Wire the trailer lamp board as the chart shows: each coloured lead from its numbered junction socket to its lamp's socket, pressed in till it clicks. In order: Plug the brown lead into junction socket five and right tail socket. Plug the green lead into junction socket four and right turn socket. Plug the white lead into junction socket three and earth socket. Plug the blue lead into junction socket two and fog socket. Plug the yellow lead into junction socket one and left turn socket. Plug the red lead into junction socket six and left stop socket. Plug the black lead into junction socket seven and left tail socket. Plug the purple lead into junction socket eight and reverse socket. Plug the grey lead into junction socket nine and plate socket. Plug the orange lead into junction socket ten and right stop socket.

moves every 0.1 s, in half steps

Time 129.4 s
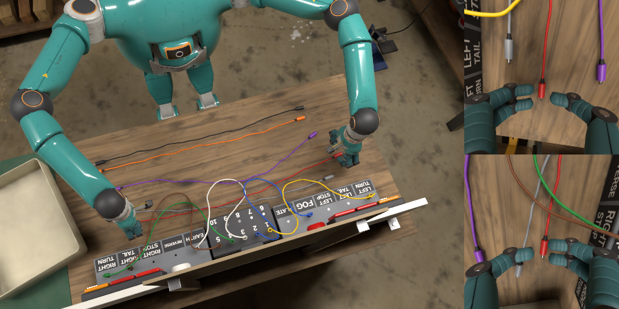C570 R429771299500600501538501407019t500481628i512517630m488517630e382694353 L590771354500600500456500590022t500520630i512481631m488481631e575691424

Rt500499501
hold
hold
R499510496499510498500 L497508499
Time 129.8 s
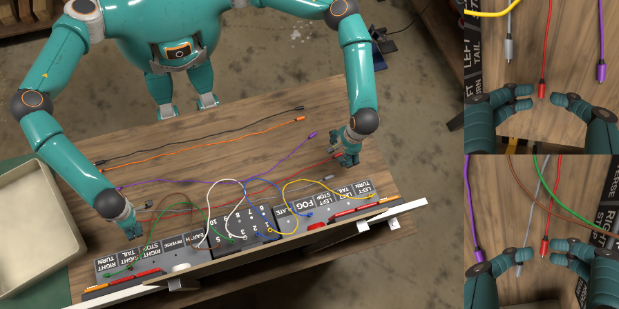C570 R429771299500600501538501407021t500480629i512519630m488519630e382694353 L590771354500600500456500590022t500520630i512481631m488481631e575691424

R499518492497520499500t500502500i500498500m500498500 L495514498500502500500t500499500i500501500
R498524490498524501500t500503499m500498499 L495518498t500496499i500503499m500502499
R500522489498522501500t500502500i500498500m500498500 L495518498500502500500t500498500i500502500m500503500
R500524494500514500500t500503499i500498499m500498499 L497520499t500497499i500502499m500503499
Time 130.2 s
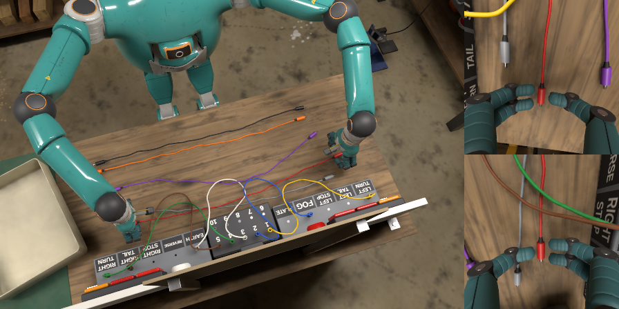C570 R429774297500600500525500403018t500482629i512518630m488517630e383696352 L589774354500600500457500590019t500518629i512483631m488482630e575692423

R501522497t500499500i500500501m500501500 L500522500t500495497i500504498m500504498
R500520500t500502499i500498499m500498499 L500520500t500500501i500500499m500501500
R500514500t500502501i500497501m500497501 L500514500t500499501i500503501m500503501
Rt500504501i500496501m500496501 L500508500t500498501i500504501m500504501
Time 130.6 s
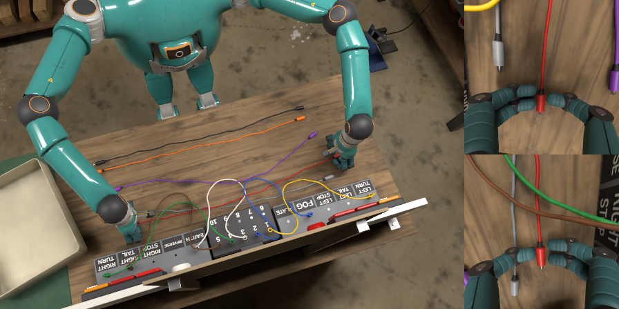C570 R429778296501600499520499402014t500484628i512515629m488515629e384698352 L589778354500600500458500591014t500516629i512485630m488485630e575694422

R498514501 Lt500496500
Rt500503501i500496501m500496501 L499502498t500496500i500505500m500505500
R499514503t500498501i500496501m500501501 Lt500501500i500505500m500499500
Ri500501501m500501501 Lt500502500i500505500m500499500
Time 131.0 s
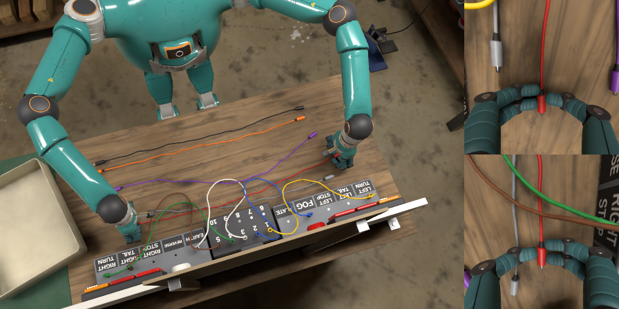C570 R430778296501600499521499402009t500486629i512512630m488513630e384698352 L589779354500600500458500591007t500513630i512490631m488488631e575694422

Rt500503499i500498499m500498499 Lt500498499i500501499m500503499
Rt500507497i500496498m500495498 Lt500493497i500503498m500506498
Rt500509496i500494497m500493497 Lt500490495i500505496m500509496
Ri500494498 Lt500490495i500507496m500509496
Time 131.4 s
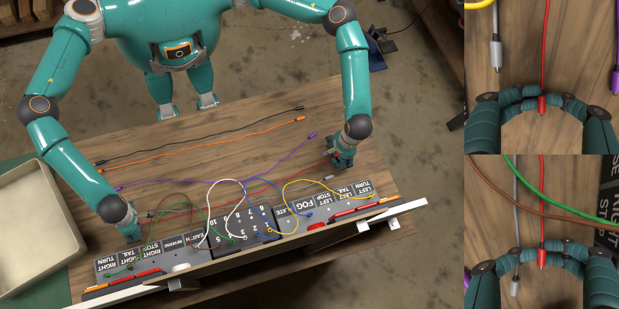C570 R430778296501600499521499402007t500487628i512511629m488512629e384698352 L589779354500600500458500591006t500513629i512491630m488488631e575694422

Rm500494498
Lt500491495
hold
L500500500
hold
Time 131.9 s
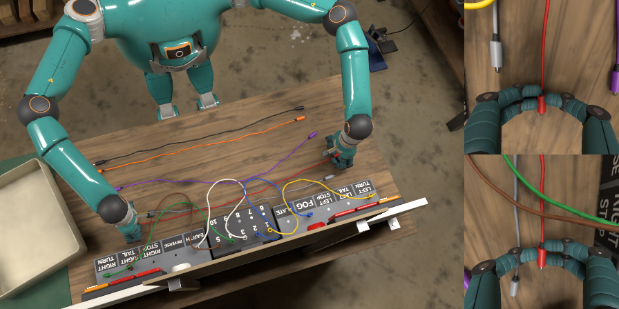C570 R430778296501600499521499402006t500488627i512511628m488511628e384698352 L589779354500600500458500591005t500512629i512492630m488489631e575694422

hold
hold
R496494508t500512494i500490496m500490496 L500484504t500486491i500511494m500513493
R493478515t500516490i500486493m500486493 L496468512t500481487i500515491m500517490
R488466532m500486493 L491460527t500481486i500515490m500517489
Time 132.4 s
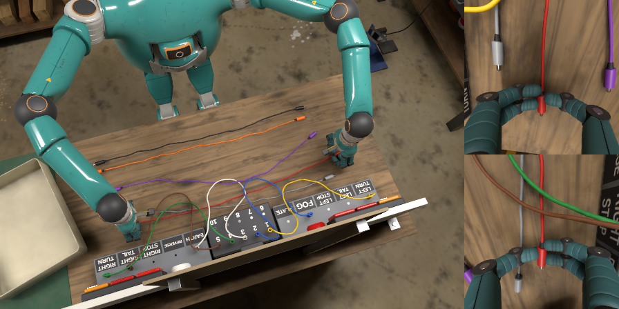C570 R429776297500600500521500402005t500489628i512511629m488511629e382697352 L589775355500600500458500591004t500512629i512492630m488489631e576692425

R482466556t500512493i500489495m500488495e452456520 L487466545i500515490
R474474580m500489495e436456528 L484476566t500481486m500518489
R470484598500500500500e425462534 L479486580
R466488609t500515491i500487493m500487493 L473490589i500516490
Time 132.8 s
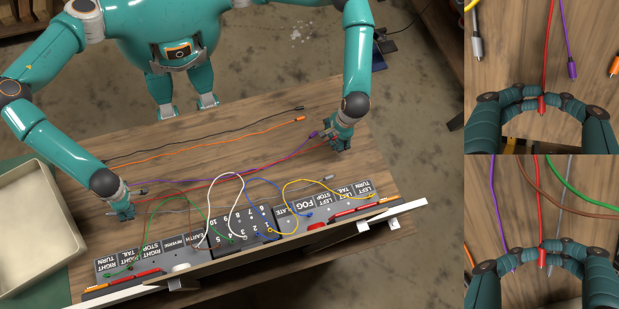C570 R424771313500600499521499402005t500488628i512510630m488511630e369687358 L585770368500600499458501591003t500511629i512492630m488489631e581686438

R463492614501500497500t500516489i500486492m500485492 L472494591e521484586
R473486600503500490500t500518488i500484491m500484491 L475488577497498503500
R489480579504502482500 L480482554492494507500
R517470541506504466500 L488472509483488513500
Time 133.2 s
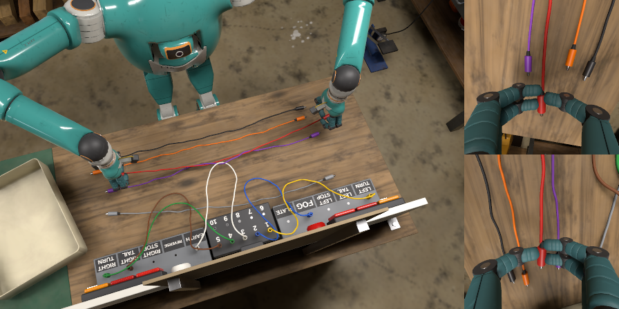C570 R418768335507600500520498402004t500489628i512510630m488511630e352684368 L579767384498600496456503590003t500511629i512492630m488489631e585684457

R546458504507508450500 L496460465475482518500
R563452479504510443500 L499454441471480519500
R575450466499514441500 L500450432467478521500
R583454461494518443500e494508502 L500450430465478521500
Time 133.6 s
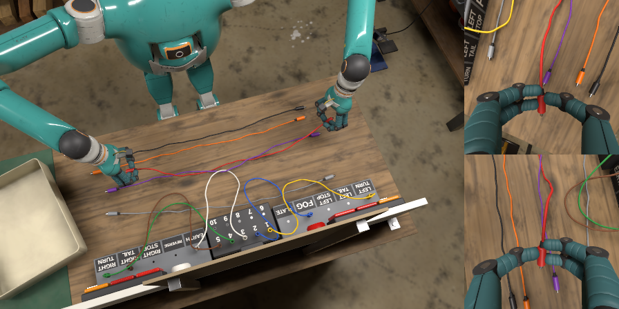C570 R432757332545589500511494401004t500489628i512510630m488511630e345686373 L578757373487596474442514581003t500511629i512492630m488489631e586684461

R592460460492522445500e505510492 L499452428463478522500
R598464459493526447500e515516482 L499452423463476522500
R605466461495528446500e524516474 L501456421463476522500
R611466465497526446500 L499458417461476521500e498496488
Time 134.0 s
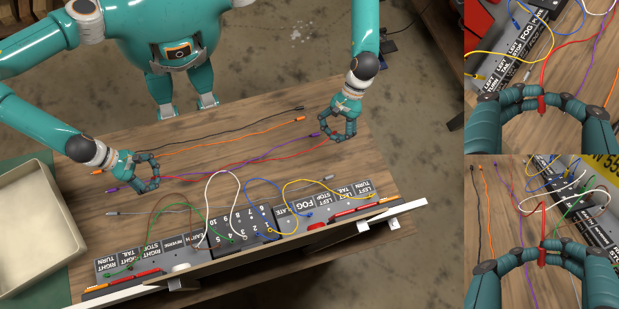C570 R453748324575565485490489401004t500489628i512510630m488511630e348689370 L578747356480582447427523564003t500511629i512492630m488489631e586685460

R613468467498524448500 L499464417461474521500
R613472467498522449500 L499470417461474521500
R615474466499520451500 L497482418462472523500
R616478463499520458500 L497490418461472521500
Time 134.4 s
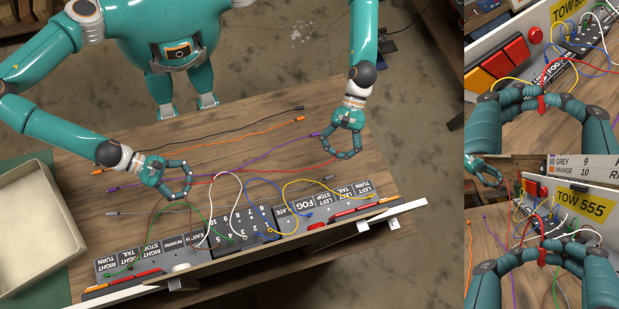C570 R478741316589534471471496405004t500489628i512510630m488511630e361694360 L578740337481560422412525541003t500511629i512492630m488489631e586686455

R616484461497520463500 L497498422461472521500
R616490461493522469500 L499506428461472521500
R615500464492524473500 L498516432460474519500
R610508468488528479500 L498524437461474516500e491544441
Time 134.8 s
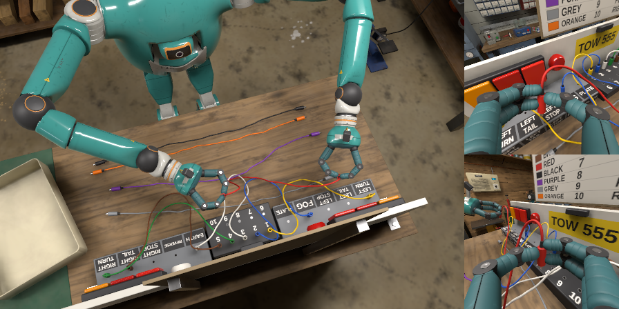C570 R499738308590514458458501409004t500489628i512510630m488511630e385699351 L578739323490537407404520518003t500511629i512492630m488489631e585691444

R605522472488534485500 L497532441463472516500e488554434
R594534478488538492500 L496538448465472515500e483560432
R584544484488540496500 L494542455466474513500e478564434
R565562491489538500500 L495550468472478510500e476564441
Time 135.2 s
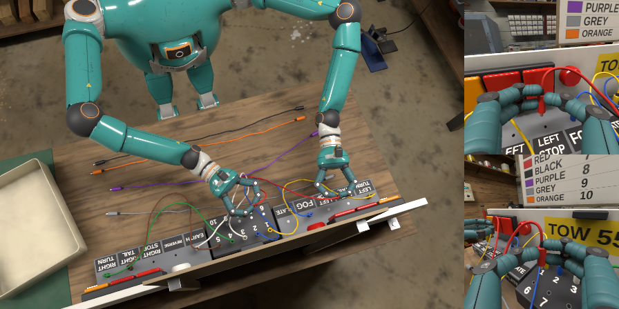C570 R522744301575500434434498425004t500489628i512510630m488511630e414706352 L577747309509508401401510492003t500511629i512492630m488489631e581703430

R545564496492532503500 L496550478479482508500
R525556499497520503500 L496544489489490504500
R510540503498508501500 L497536499
R501522502t500517489i500485491 L499520503
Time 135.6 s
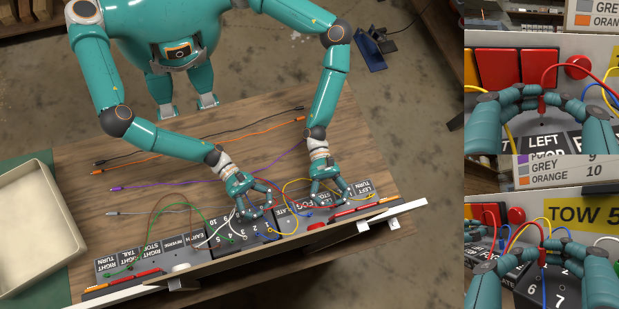C570 R527755300564498423423495436004t500489628i512510630m488511630e427717356 L577756306517499401402505483003t500511629i512492630m488489631e578713424

Rt500514491i500488493m500487493
Rt500513492
R501502502i500488494m500488494 L502502499
hold
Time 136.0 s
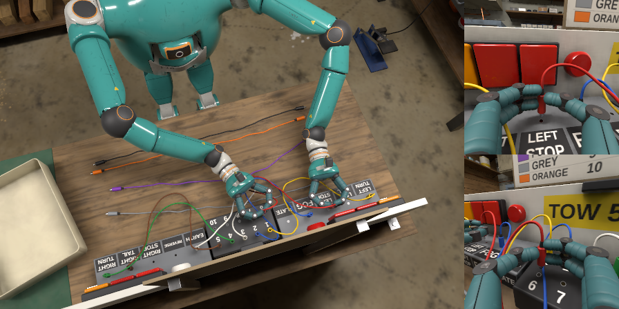C570 R527756301564498423423495436005t500489628i512510630m488511630e427718356 L577757306517499401402505483003t500511629i512492630m488489631e578713423

hold
hold
hold
L499500503
hold
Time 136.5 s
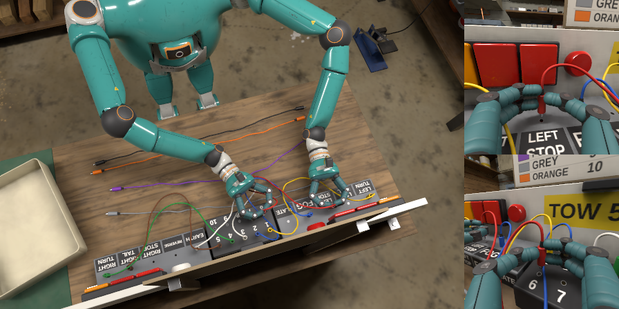C570 R527756301564498423423495436005t500489628i512510631m488511631e427718356 L577757307516499401401505483003t500511629i512492630m488489631e578713423

hold
hold
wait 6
R513502500500500504500
R523506498498500507500 L501502497498500501500
